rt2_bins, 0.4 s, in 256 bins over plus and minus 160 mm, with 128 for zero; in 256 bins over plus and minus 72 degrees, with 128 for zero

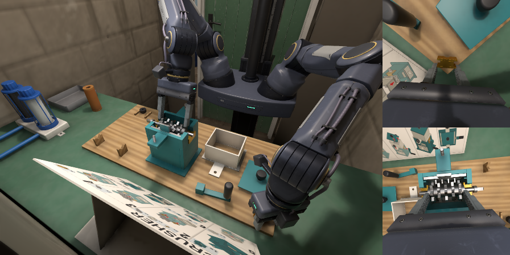R 533 -123 169, 35 0 -94, 0 -100 0, 85. L 653 215 32, -1 0 -100, -63 78 0, 43. Camera 917 147 513, -68 -37 -63, -46 89 -2

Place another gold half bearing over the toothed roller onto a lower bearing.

0 105 117 170 129 132 123 59 116 100 174 128 127 141 178
